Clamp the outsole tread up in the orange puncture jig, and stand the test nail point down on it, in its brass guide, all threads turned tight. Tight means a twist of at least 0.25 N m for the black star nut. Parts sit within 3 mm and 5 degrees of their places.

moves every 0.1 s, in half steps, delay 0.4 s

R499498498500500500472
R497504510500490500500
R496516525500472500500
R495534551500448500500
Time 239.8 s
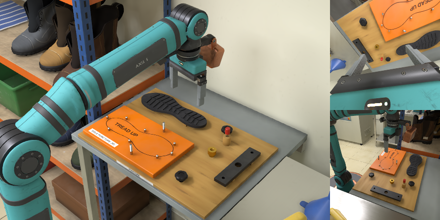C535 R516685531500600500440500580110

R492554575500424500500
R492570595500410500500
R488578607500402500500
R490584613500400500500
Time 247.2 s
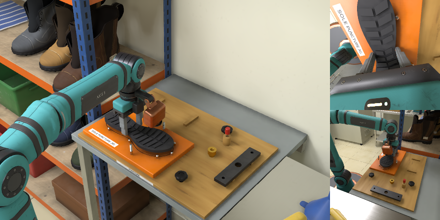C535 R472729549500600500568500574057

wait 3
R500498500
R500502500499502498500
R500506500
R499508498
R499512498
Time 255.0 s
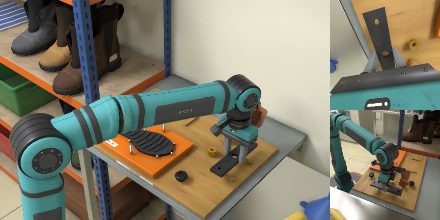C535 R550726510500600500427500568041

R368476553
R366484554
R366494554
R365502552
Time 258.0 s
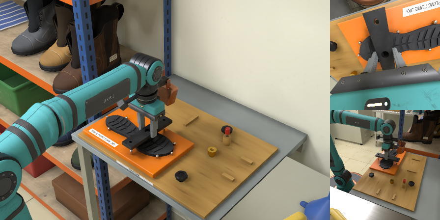C535 R486725537500600500427500568041

hold
R499504498
hold
hold
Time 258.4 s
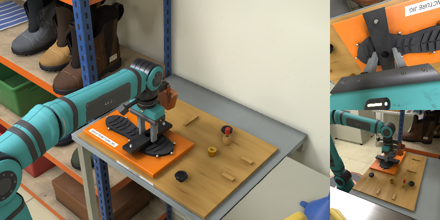C535 R486729537500600500427500568041

R499498498500500500514
hold
hold
hold
R499490498
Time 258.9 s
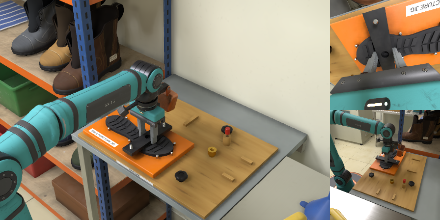C535 R486730537500600500427500568041

R499472498
R507452485
R520436463
R538436436500488500500
R551450417500466500500
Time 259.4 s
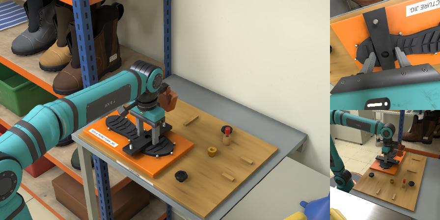C535 R486730537500600500427500568055

R558468406500438500500
R562484404499412498500
R562496404499394498500
R560506405499386498500
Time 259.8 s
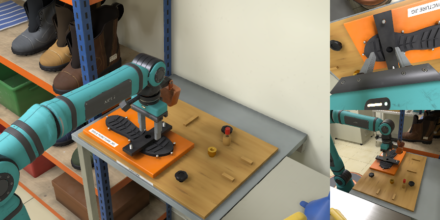C535 R489722533500600500426500568055

R557514408499382498500
R555528412500380500500
R549542418500380500500
R539550438499394498500
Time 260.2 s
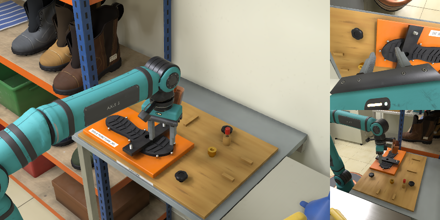C535 R499718518500600500405500531055

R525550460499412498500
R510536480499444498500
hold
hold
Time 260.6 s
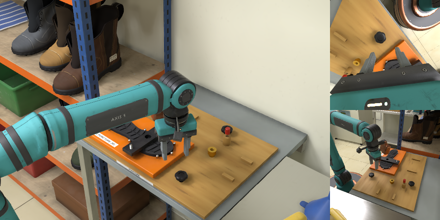C535 R508722503500600501406500466055

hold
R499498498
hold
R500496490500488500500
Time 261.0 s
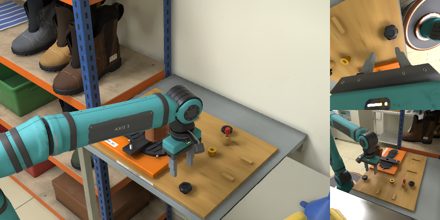C535 R511729498500600501426500432055

R504490475500466500500
R508488453500438500500
R512486430500412500500
R511492423500400500500
R510502431499406498500
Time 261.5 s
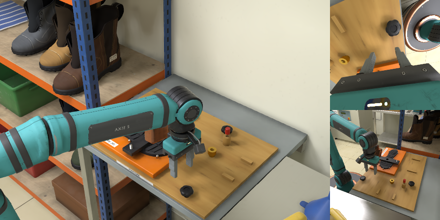C535 R511729498500600500429500429055

R507510451499426498500
R505510472499456498500
hold
hold
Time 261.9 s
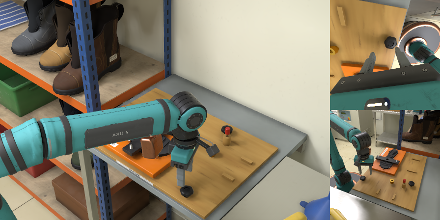C535 R513727487500600501469501405055

hold
hold
R497510500
R497524500
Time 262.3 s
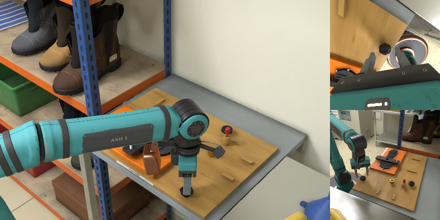C535 R514729483500600501494501400055

R497534500
R499536498
R500528500
R499520498
R497510500
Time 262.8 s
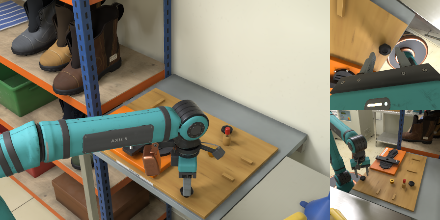C535 R514730483500600500494500400055

R497504500
hold
hold
R499498498500500500460
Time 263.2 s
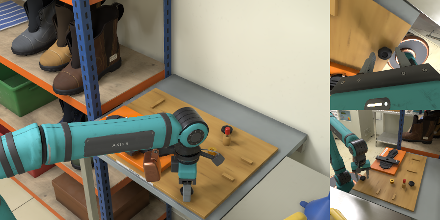C535 R514736483500600500494500400055

R499498498500500500460
R499498498500500500460
R499498498500500500490
R498496501500500500490
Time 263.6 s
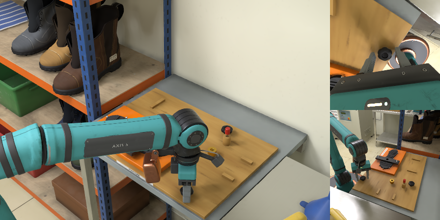C535 R514737483500600500494500400055

R497484510500500500490
R493468525500498500500
R487454551500492500500
R480446578500484500500
R474446605500474500500
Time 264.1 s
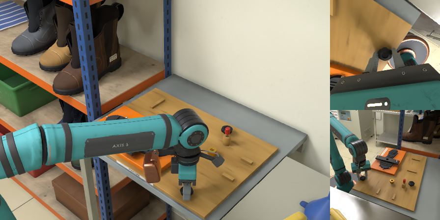C535 R514736483500600500494500400037

R470448620500464500500
R469452628501458502500
R468458631501456502500
R467462632503456500500
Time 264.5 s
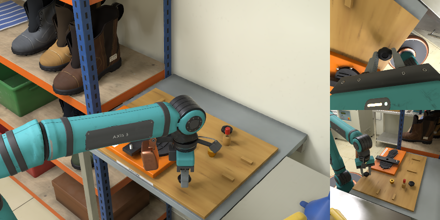C535 R512730491500600500499500400037

R468466634503456500500
R466472635503456500500
R469478635501456502500
R470486633500454500500
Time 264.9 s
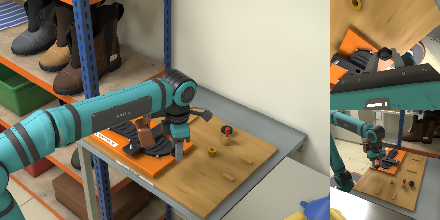C535 R508722512500600499522499402037

R471494624500456500500
R475508599503462500500
R481518570503470500500
R490516537503480500500
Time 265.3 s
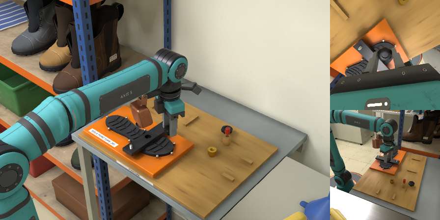C535 R503718534500600500545500411037

hold
R498502504
hold
hold
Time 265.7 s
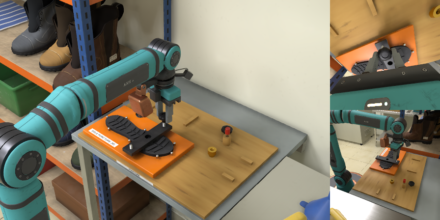C535 R499719550500600500563500422037

R499500498
R499504498
R499506498
R499510498
R499512498
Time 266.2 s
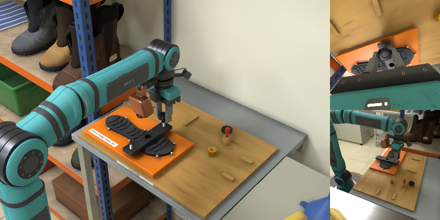C535 R499720551500600500565500424037

R500514497
R499514498
R498512497
hold
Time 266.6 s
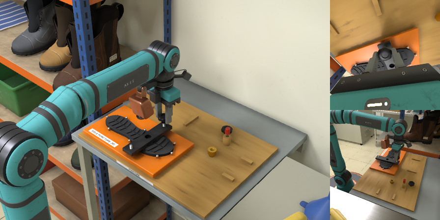C535 R499722551500600500565500424037

hold
hold
R499504498500546500500
R499504498500592500500
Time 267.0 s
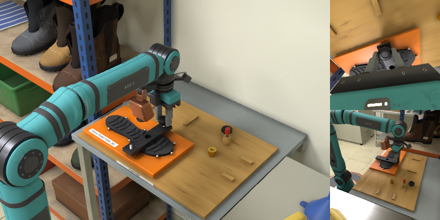C535 R499724551500600500565500424037

R499504498500630500500
R499504498500644500500
R499504498500648500500
R499502498500650500500
R499502498500650500500
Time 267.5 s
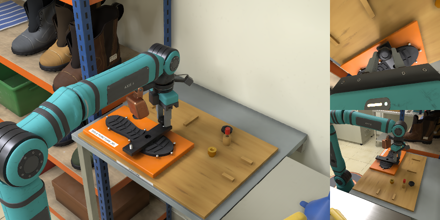C535 R499724551500600500541500409037

R499502498500650500500
R499502498500648500500
R499502498500648500500
R499502498500648500500
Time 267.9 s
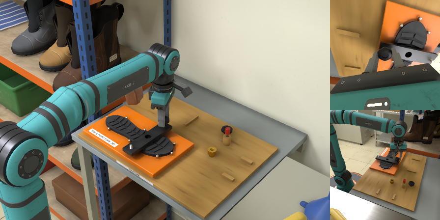C535 R499724551500600500460500408037

R499502498500650500500
R499502498500650500500
R499502498500650500500
R499502498500650500500
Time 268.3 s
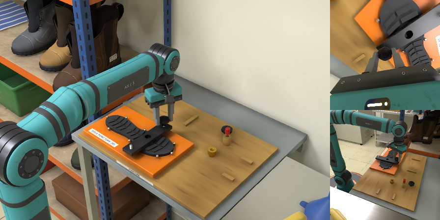C535 R499724551500600500405500468037

R499502498500650500500
R499502498500648500500
R499502498500648500500
R499502498500648500500
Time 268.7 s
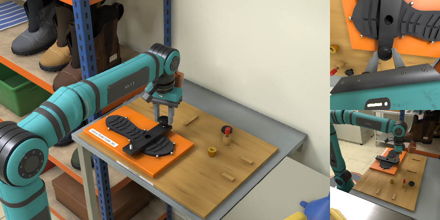C535 R499724551500600500413500549037

R499502498500650500500
R499502498500650500500
R499502498500650500500
R499502498500650500500
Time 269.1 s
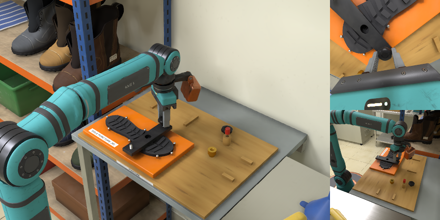C535 R499724551500600500477500597037

R499502498500650500500
R499502498500648500500
R499502498500648500500
R499502498500648500500
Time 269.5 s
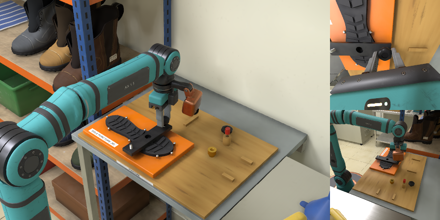C535 R499724551500600500557500582037

R499502498500642500500
R499502498500604500500
hold
hold
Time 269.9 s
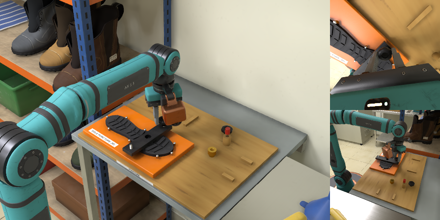C535 R499724551500600500599500512037

hold
hold
R499500498500502500500
hold
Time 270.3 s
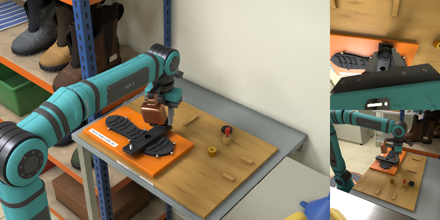C535 R499724551500600500591500459037

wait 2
R499500498500454500511
R499500498500408500500
R499500498500370500500
R499498498500356500500
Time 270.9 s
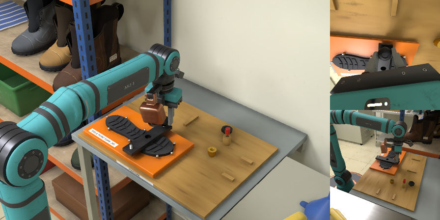C535 R499724551500600500591500458037

R499498498500352500500
R499498498500352500500
R499498498502352499500
R499498498502352499500
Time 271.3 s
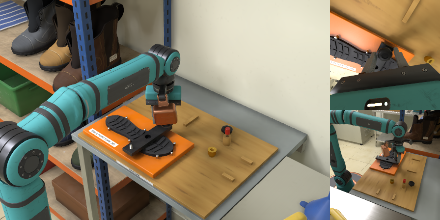C535 R499725551500600500600500505048

R498498497502352499500
R498498497500352500500
R499498498500352500500
R499496498500352500500
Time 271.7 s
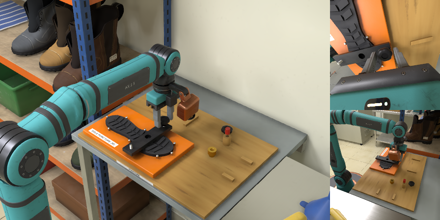C535 R499725551500600500563500578048

R499496498502352499500
R499498498502354499500
R499498498500354500500
R500498497500352500500
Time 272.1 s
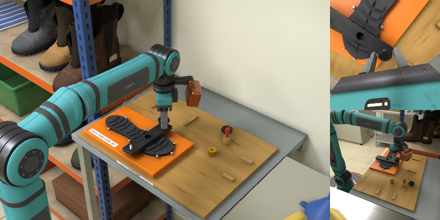C535 R499725551500600500484500599048

R500498497500352500500
R500498497501352502500
R499498498501352502500
R499498498500352500500
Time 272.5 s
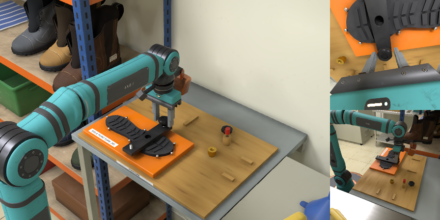C535 R499725551500600500416501555048

R499498498500352500500
R499496498500352500500
R499496498500352500500
R499498498500352500500
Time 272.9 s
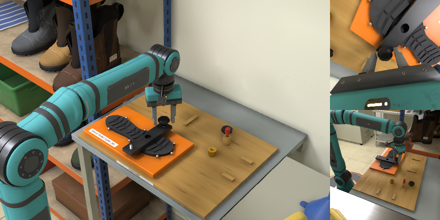C535 R499725551500600500403500474048

R499498498500352500500
R499498498500352500500
R499498498500354500500
R499498498500360500500
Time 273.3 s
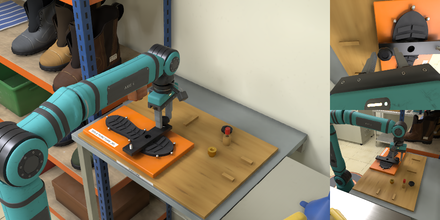C535 R499724551500600500455500411048

R499498498500398500500
R499498498499450498460
R499498498499526498460
R499498498500586500460
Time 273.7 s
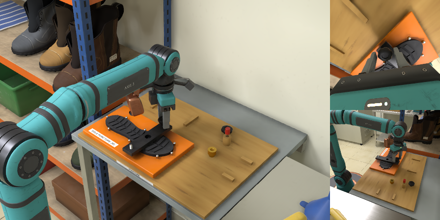C535 R499725551500600501535501406048

R499496498500626500500
R499496498500642500500
R499496498500646500490
R499496498500648500490
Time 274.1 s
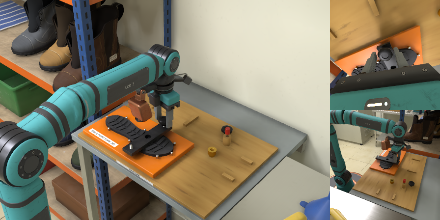C535 R499725551500600500555500416048

R499496498500648500490
R499496498500648500500
R499496498500648500500
R499496498500648500500
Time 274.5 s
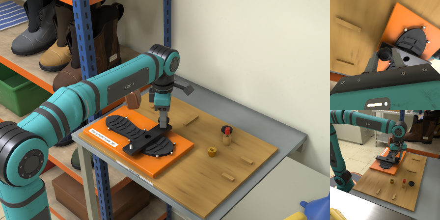C535 R499725551500600500480500402038

R499496498500648500500
R499496498500648500500
R499496498500648500500
R499496498500648500500
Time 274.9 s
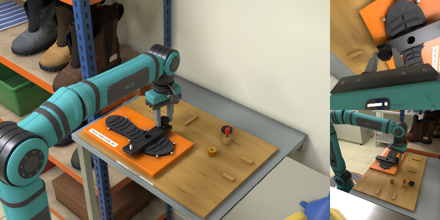C535 R499725551500600500414500449038

R499496498500648500500
R499496498500648500500
R499496498500648500500
R499496498500648500500
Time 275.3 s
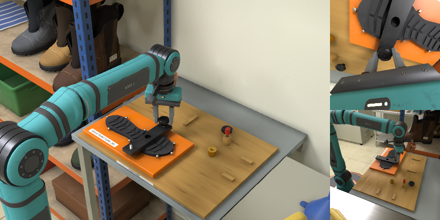C535 R499725551500600500405500530038

R499496498500648500500
R499496498500648500500
R499496498500648500500
R499496498500648500500
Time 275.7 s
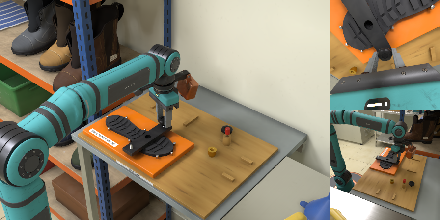C535 R499725551500600500459500591038

R499496498500648500500
R499496498500648500500
R499496498500648500500
R499496498500648500500
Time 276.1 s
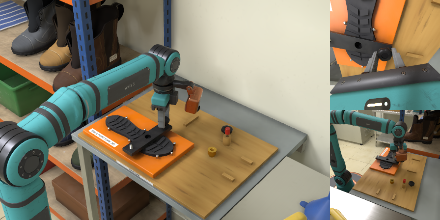C535 R499725551500600500540500592038

R499494498500648500500
R499494498500640500500
R499494498500602500500
hold
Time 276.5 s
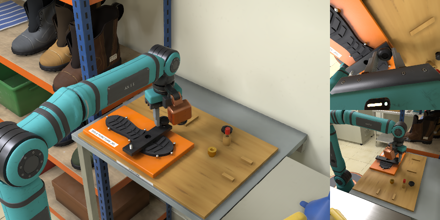C535 R499725551500600500595500532038

hold
hold
R499494498500502500500
hold
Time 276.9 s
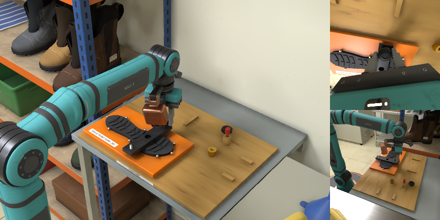C535 R499725551500600500593500462038

hold
R499494498500454500510
R499494498500406500500
R499496498500370500500
R499500498500358500500
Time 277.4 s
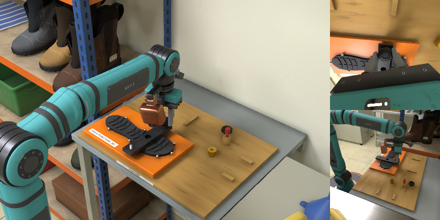C535 R499725551500600500591500458038

R499500498500354500500
R499498498500352500500
R499498498500352500500
R499498498502352499500
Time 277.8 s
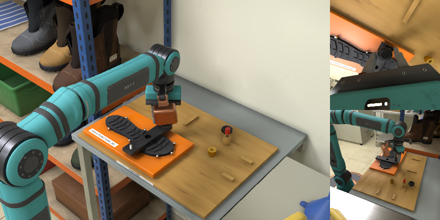C535 R499724551500600500600500506048

R498498497502352499500
R498498497502352499500
R499498498500352500500
R499498498500352500500
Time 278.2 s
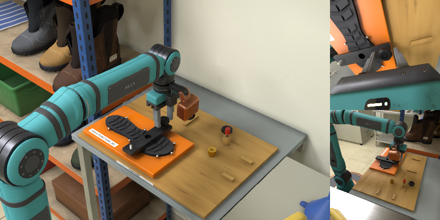C535 R499725551499600500563501578048

R499498498500352500500
R499496498502352499500
R500496497502352499500
R500498497500352500500
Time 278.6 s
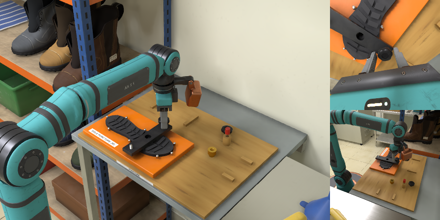C535 R499725551500600500484500599048

R500498497500352500500
R499498498500352500500
R499498498501352502500
R499498498501354502500
